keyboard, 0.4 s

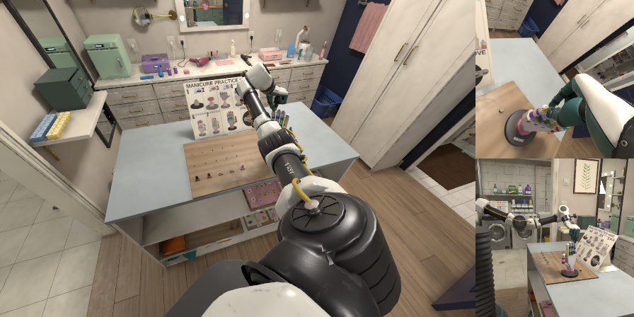R 179 443 740, 15 99 1, 77 -12 63, 0, tips 15 41 123, 17 53 126, 7 45 63, -10 43 56, -22 42 51. Base. Head -48 46. Camera 677, 1 73 68, 100 -1 0

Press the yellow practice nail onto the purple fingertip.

> d1 s2
